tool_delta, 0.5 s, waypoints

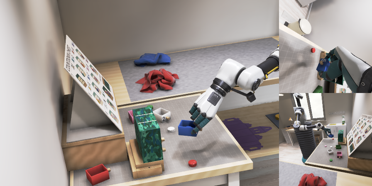R 118 666 1202, -56 80 23, -37 0 -93, 30, tips 15 15 124, 15 74 125, 6 46 63, -10 42 56, -22 41 51. Base. Camera 772, -5 40 92, 99 11 0

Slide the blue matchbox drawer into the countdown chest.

R484504505483499479485t501518497i502483496m500499501r500500501l500500500 B500500500
